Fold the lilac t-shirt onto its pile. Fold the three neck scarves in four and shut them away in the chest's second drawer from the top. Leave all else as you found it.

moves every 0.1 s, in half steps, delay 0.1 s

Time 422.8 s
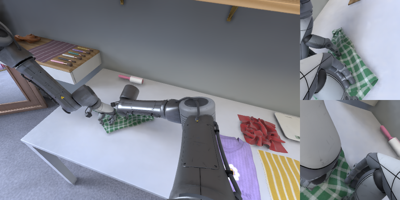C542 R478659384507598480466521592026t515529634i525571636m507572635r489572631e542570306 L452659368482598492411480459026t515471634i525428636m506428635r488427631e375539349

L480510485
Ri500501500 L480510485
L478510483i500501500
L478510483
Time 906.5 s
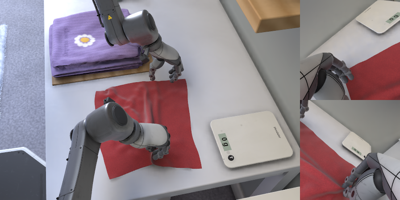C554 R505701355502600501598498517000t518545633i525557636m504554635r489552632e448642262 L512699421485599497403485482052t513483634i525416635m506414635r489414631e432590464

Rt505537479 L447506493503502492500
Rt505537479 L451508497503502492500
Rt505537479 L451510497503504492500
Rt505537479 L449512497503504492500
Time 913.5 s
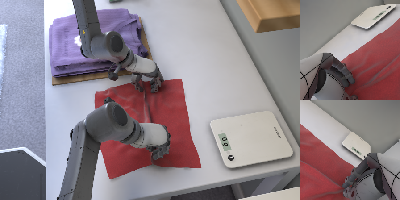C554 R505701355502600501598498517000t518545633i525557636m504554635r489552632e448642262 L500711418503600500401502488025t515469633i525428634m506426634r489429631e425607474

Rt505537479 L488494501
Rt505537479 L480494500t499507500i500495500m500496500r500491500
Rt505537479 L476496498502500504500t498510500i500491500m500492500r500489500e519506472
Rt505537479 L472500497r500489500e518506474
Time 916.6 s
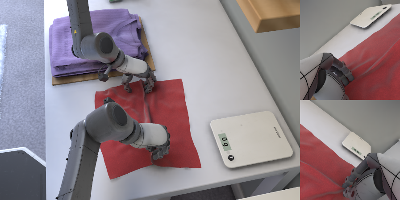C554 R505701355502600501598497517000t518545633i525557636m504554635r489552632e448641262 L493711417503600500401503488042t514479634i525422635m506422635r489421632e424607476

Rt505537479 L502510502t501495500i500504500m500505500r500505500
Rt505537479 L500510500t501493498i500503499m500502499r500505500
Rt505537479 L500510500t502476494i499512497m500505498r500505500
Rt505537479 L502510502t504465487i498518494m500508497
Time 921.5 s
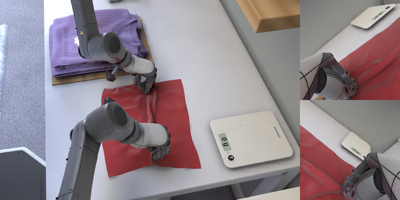C554 R505700355502600501598497517000t518545633i525557636m504554635r489552632e448641262 L498711417503600500401503488000t518451634i527446636m506456632r489449631e425607475

Rt505537479 L492500501t505463478
Rt505537479 L492494501t505463478
Rt505537479 L492486501t505463478
Rt505537479 L492484501t505463478
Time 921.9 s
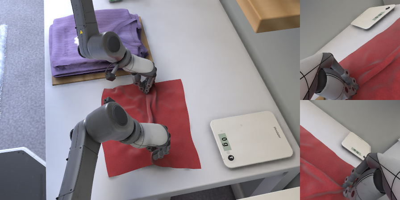C554 R505700355502600501598497517000t518545633i525557636m504554635r489552632e448641262 L498710417503600500401503488000t518451634i527446636m506456632r489449631e425606475

Rt505537479 L494484501t505463478e523496470
R496504500t505537479 L494484501t499503501i498499500m501489504r500496500e523496470
Rt505537479 L494484503t499504501e519502474
Rt505537479 L494484503
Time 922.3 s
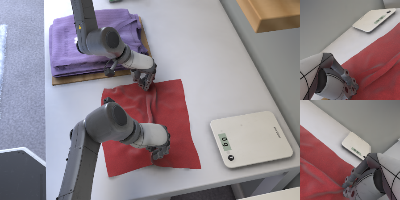C554 R505701355502600501599497517000t518545633i525557636m504554635r489552632e448642262 L498706417503600500401503488000t518451634i527445636m506454632r489448631e425602476

Rt505537479 L492486501500500502500t500501500i499503499m500494503
Rt505537479 L494488501t500500499
Rt505537479 L494492501t500502500i500503499m500494503
Rt505537479 L494496501t500501500
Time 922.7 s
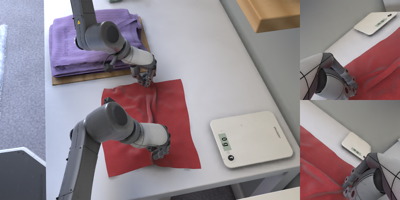C554 R505700355502600501598497517000t518545633i525557636m504554635r489552632e448641262 L498701418503600500401503488000t518452634i526442637m506452633r489445631e424599476

Rt505537479 L494502501502500502500t500500499i499503499
Rt505537479 Li499503499m500494503
Rt505537479
Rt505537479
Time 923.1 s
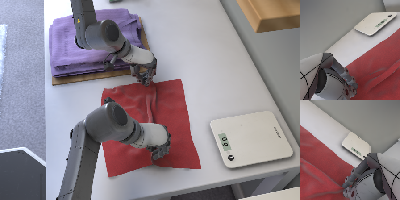C554 R505700355502600501598497517000t518545633i525557636m504554635r489552632e448641262 L498700418503600500401503488000t518452633i526443636m506451633r489445631e424598476

Rt505537479 L498504502500500502500t499505501i500497500m500489504r499494502
Rt505537479 L502506502500500504500t496523502i503481502m500478504r499482503
Rt505537479 L506506501501500506500t494536501i503466501m500463502r500470501
Rt505537479 L510506503501500506500t494535499i500472499m500466499r500470499
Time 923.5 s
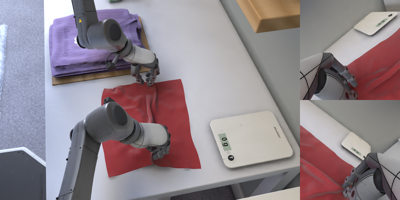C554 R505700355502600501598497517000t518545633i525557636m504554635r489552632e448641262 L499701418501600500401501488018t516466634i528431638m506433637r488432633e424597476

Rt505537479 L515506505501500506500t497521498i498480497
Rt505537479 L515506505501502506500t499508499i497491498r500489498
Rt505537479 L515506505501500506500
Rt505537479 L513506505501500508500
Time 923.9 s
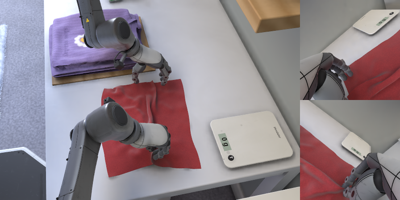C554 R505700355502600501598497517000t518545633i525557636m504554635r489552632e448641262 L503701419497600500401497488073t511493633i526405635m506405636r488406631e426596474

Rt505537479 L513508505501500508500
Rt505537479 L513508505501500506500i499501500m501500500e537514444
Rt505537479 L511512505501500508500e536516438
Rt505537479 L509514505501498508500
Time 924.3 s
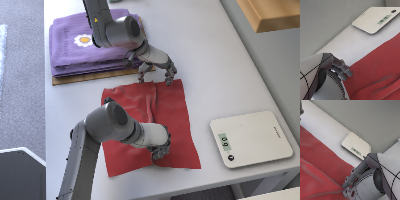C554 R505700355502600501598497517000t518545633i525557636m504554635r489552632e448641262 L507701419492600499401492488073t511494633i525405635m506405636r488404631e429594470

Rt505537479 L509518505501498508500
Rt505537479 L511512505503500508500
Rt505537479 L509516507503500510500
Rt505537479 L509514505501502508500
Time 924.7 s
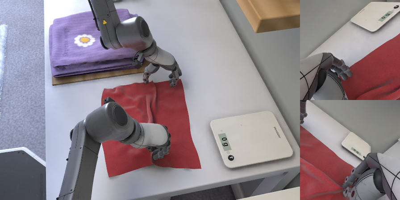C554 R505700355502600501598497517000t518545633i525557636m504554635r489552632e448642262 L511704420486599499402486488073t511494633i525405635m507405636r488404631e431593465

Rt505537479 L506510501503502506500
Rt505537479 L500510502502502504500
Rt505537479 L494508503502502502500
Rt505537479
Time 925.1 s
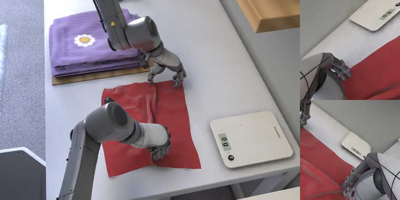C554 R505700355502600501598497517000t518545633i525557636m504554635r489552632e448642262 L514705420483598498402482489073t511494633i525405635m507405636r488404631e434593461

Rt505537479
Rt505537479
Rt505537479
Rt505537479
Rt505537479
Rt505537479 L488504499
Rt505537479
Rt505537479
Rt505537479 L488504497
Rt505537479
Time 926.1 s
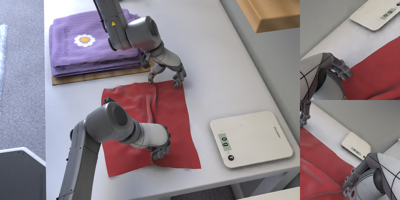C554 R505700355502600501598497517000t518545633i525557636m504554635r489552632e448642262 L515705420482598498402482488073t511494633i525405635m507405636r488404631e434593461

Rt505537479
Rt505537479 L488508499
Rt505537479 L488512499
Rt505537479 L488516499
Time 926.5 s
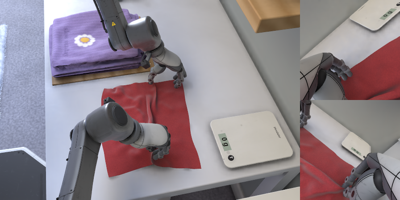C554 R505700355502600501598497517000t518545633i525557636m504554635r489552632e448642262 L515705420482598498402482488073t511494633i525405635m507405636r488404631e434593461

Rt505537479 L490518499
Rt505537479 L490518499
Rt505537479 L488516499
Rt505537479 L488514499
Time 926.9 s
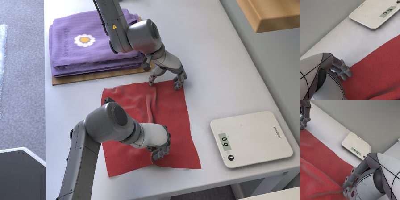C554 R505700355502600501598497517000t518545633i525557636m504554635r489552632e448642262 L515708420482598498402482488073t511494633i525405635m507405636r488404631e434596460

Rt505537479 L488512497
Rt505537479
Rt505537479
Rt505537479 Li500499500
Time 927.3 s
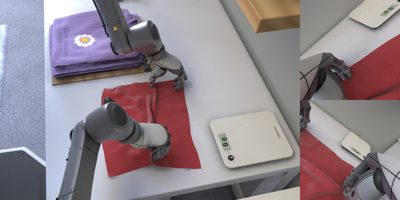C554 R505700355502600501598497517000t518545633i525557636m504554635r489552632e448642262 L516709420483598498402482488071t511494633i525406635m507406635r488404631e434597460

Rt505537479
Rt505537479
Rt505537479 L487508495i501498500
Rt505537479 L492508497m499498500
Rt505537479 L495508494
Rt505537479 L499508492
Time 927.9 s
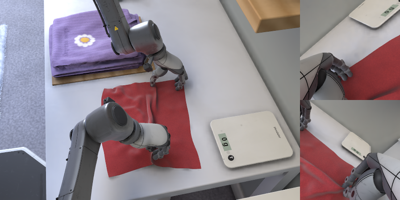C554 R505700355502600501598497517000t518545633i525557636m504554635r489552632e448642262 L517709421482598498402482488071t511494633i525406635m506406635r488404631e435597460

Rt505537479 L499508492i500497500
Rt505537479 L497508492502502500500m500498500
Rt505537479 L495508490i500496500
Rt505536479 L495508488
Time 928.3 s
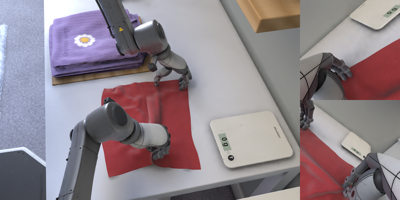C554 R505700355502600501598497517000t518545633i525557636m504554635r489552632e448642262 L520709421482598498402482488072t511494633i525406635m506405635r488404631e436597457

Rt505536479 L493508487
Rt505537479 L486508485500500500500i500496500
Rt505537479
Rt505537479
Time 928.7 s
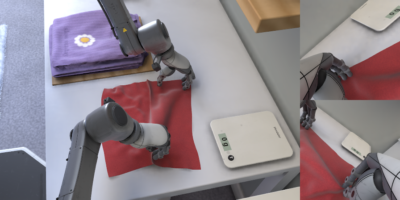C554 R505700355502600501598497517000t518545633i525557636m504554635r489552632e448642262 L523709421482598498402482488073t511494633i525406635m506404635r488404631e437598455

Rt505537479 L479510486
Rt505537479 Lm500500501
Rt505537479
Rt505537479
Rt505537479
Rt505537479 Lm500501500
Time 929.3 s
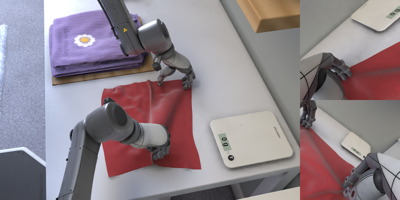C554 R505700355502600501598497517000t518545633i525557636m504554635r489552632e448642262 L523709421482598498402482488073t511494633i525405636m506405635r488404631e437598455

Rt505537479
Rt505537479
Rt505537479
R498504502t505537479 L480510484
R502504502t505537479 L482510482
R504504504t505537479 L486510479
R506504503t505537479 L488510479500500500500m500499500
R508504503t505537479 L488510477498498502500
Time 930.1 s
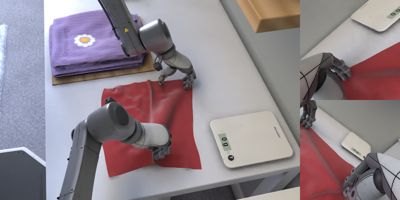C554 R506701355502600501598497517000t518545633i525557636m504554635r489552632e448642262 L524709421482598498402482488072t511494633i525405636m506406635r488404631e437598454

R508504501t505537479 L485512475
R508506501t505537479 L483514472
R508506503t505537479 L481514470498496502500
R506504503t505537479 L475514468
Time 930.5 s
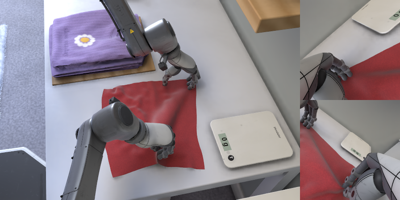C554 R509701355502600501598497517000t518545633i525557636m504554635r489552632e449642264 L528709422482598498402482489072t511494633i525406636m506405635r488404631e438599451

R502502502t505537479 L471516467496496502500i501496499
R498502502t505537479
Rt505537479
Rt505537479
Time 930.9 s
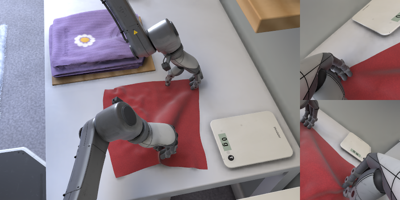C554 R510701356502600501598497517000t518545633i525557636m504554635r489552632e449641264 L530709422482598498402482489072t511494633i525405635m506406635r488404631e439600450

Rt505537479
Rt505537479 Lm500498501
Rt505537479 L462514466t500497501i500501501m500500501r500502500
Rt505537479 L463508468t501494501i500506501m500504501r500505500
Rt505537479 L461500468t501491500i500510500m500508500r500508500
Rt505537479 L461490470t502490500i500512500m500511500r500510500
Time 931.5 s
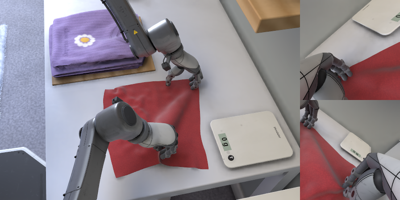C554 R510701356502600501598497517000t518545633i525557636m504554635r489552632e449641264 L529709422482598498402482489068t512491634i525406635m507407636r488407631e439600450

Rt505537479 L459480472498496500500t502490500i500511500m500511500r500511500
R494502501t505537479 L451484475500500496500t501491500i500505500m500505500r500505500
Rt505537479 L445492477501504494500t500498500i500505500m500505500r500505500
Rt505537479 L444498482503504492500t500498500m500504500r500504500
